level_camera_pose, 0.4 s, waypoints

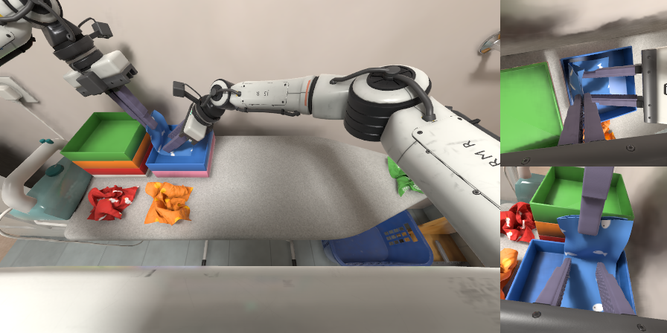R -255 393 371, -77 64 2, 3 0 100, 44. L -282 316 368, 27 96 0, 96 -27 -3, 3. Base. Head 0 55. Camera 1341, 0 82 57, 100 0 0
R436598343423564502503500600044 L430579342527596500596473497003 B500500500 E500500

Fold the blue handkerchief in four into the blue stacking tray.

R438598341423564501501500600044 L432578341515599500599485499006
